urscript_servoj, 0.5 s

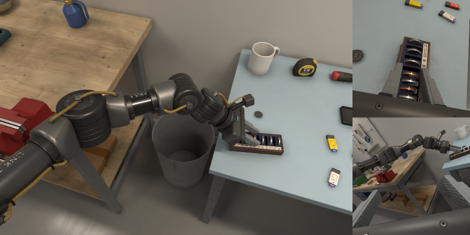R joints 34 44 -24 129 -47 12 -89, 440 -92 232, 14 99 -7, 93 -15 -34, 110. L joints 71 40 -72 53 -40 7 -116, 782 351 41, 64 -42 -65, -55 -84 0, 31. Torso joints 712. Camera 412 110 708, 24 51 -83, 89 -45 -2
servoj([0.5941, 0.7600, -0.4161, 2.2462, -0.8127, 0.2111, -1.5457]) # right
rq_move(0) # right
servoj([1.2369, 0.6946, -1.2623, 0.9313, -0.6966, 0.1197, -2.0243]) # left
rq_move(184) # left
set_torso([0.712])

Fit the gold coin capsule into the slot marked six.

servoj([1.2338, 0.6953, -1.2620, 0.9336, -0.6941, 0.1183, -2.0242]) # left
rq_move(149) # left
